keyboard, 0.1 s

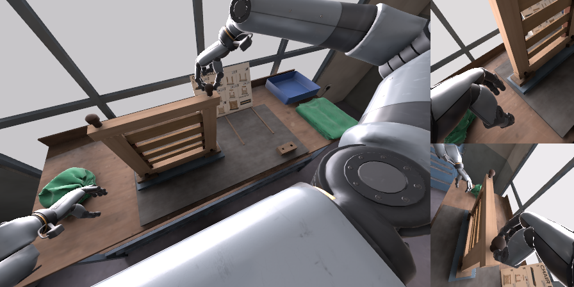R -22 298 456, 0 100 -5, -100 1 9, 20, tips 17 26 123, 25 67 125, 6 59 124, -14 43 56. L -437 570 126, 24 97 9, 17 5 -98, 56, tips 17 -10 124, 27 -82 125, 6 -83 125, -16 -83 121. Base. Head -24 55. Camera 742, 0 82 57, 100 0 0

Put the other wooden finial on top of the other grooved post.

R> d1 f1 e2 x15
